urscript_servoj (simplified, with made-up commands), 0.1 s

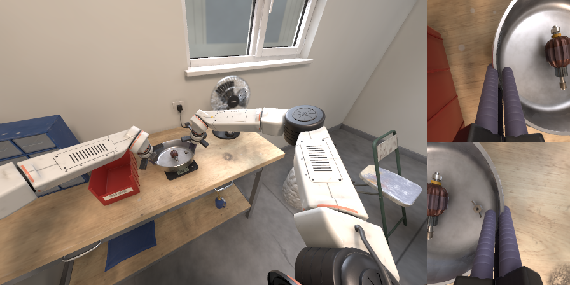R joints 110 43 62 87 75 63 -32, 776 -236 935, 43 10 -89, 79 -52 32, 9. L joints 102 19 74 81 63 70 49, 763 -17 937, 44 -14 -88, 0 -99 16, 10. Torso joints 691. Camera 134 -42 1464, 71 -37 -60, -46 -89 0
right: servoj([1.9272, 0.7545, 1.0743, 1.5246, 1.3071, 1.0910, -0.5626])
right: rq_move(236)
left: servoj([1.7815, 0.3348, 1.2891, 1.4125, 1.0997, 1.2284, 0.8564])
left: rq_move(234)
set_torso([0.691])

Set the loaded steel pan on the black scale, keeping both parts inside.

right: servoj([1.9245, 0.7632, 1.0749, 1.5331, 1.3001, 1.0771, -0.5532])
right: rq_move(158)
left: servoj([1.7687, 0.3519, 1.3011, 1.4191, 1.1086, 1.2089, 0.8591])
left: rq_move(154)
